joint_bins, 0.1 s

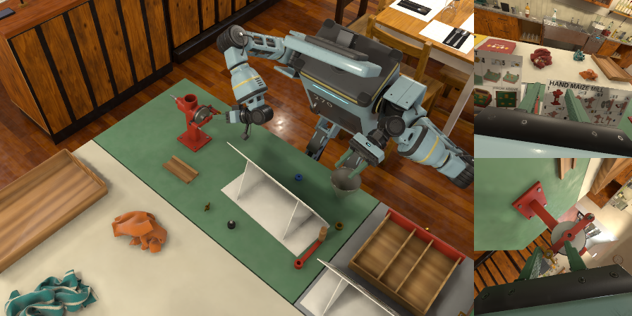R joints 152 24 -135 119 -101 110 9, 476 -314 192, 25 -86 -44, 87 0 50, 44. L joints 108 72 -47 137 -120 74 54, 503 280 364, 90 -17 -40, -18 -98 1, 49. Torso joints 397. Base. Camera 1413 632 1501, -48 -43 -76, -67 74 0

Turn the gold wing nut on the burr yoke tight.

126 127 128 122 126 126 124 102 128 128 128 128 128 128 128 113 128 128 128 128
